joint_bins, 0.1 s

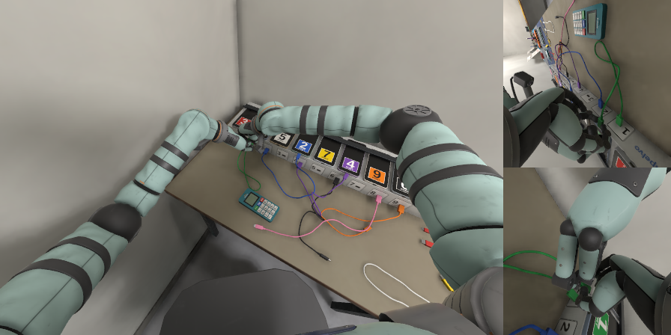R joints 83 43 -84 83 68 -46 33, 621 -83 836, 20 -17 -96, 66 75 1, 2, tips 15 29 90, 15 50 91, 5 37 54. L joints 56 12 -28 75 85 -77 -90, 594 -59 865, 69 -36 -63, 59 78 21, 17, tips 14 -19 91, 14 -61 91, 5 -36 63. Torso joints 217. Base. Head -9 46. Camera 154 -12 1329, 57 -10 -82, -15 -99 2

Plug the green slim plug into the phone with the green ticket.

126 131 128 125 136 136 116 0 128 128 128 128 128 128 128 128 128 128 128 128 128 128 128 128 55 128 128 128 128 128 128 128 128 128 128 128 128 128 128 128
